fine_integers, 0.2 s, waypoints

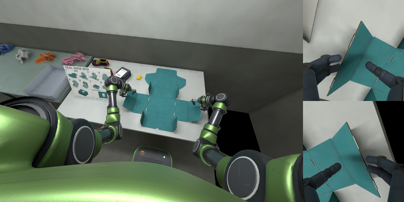R 563 -311 866, 12 2 -99, -34 -94 -7, 53, tips 0 -36 132, 12 34 134, -12 35 133. L 566 307 876, 12 -2 -99, 33 -94 6, 52, tips 0 35 133, 12 -34 134, -12 -34 133. Base. Camera 98 12 1648, 49 9 -86, 18 -98 0
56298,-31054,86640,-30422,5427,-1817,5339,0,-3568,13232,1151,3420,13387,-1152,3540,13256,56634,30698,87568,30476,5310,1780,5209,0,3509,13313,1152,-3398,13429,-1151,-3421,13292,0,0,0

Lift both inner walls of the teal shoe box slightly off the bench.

56313,-29555,87664,-30352,5475,-1771,4795,0,-3590,13237,1152,3439,13390,-1152,2429,13100,56661,30520,88309,30039,5270,1881,4748,0,3514,13306,1151,-3331,13464,-1152,-2470,13154,7,-3,-1
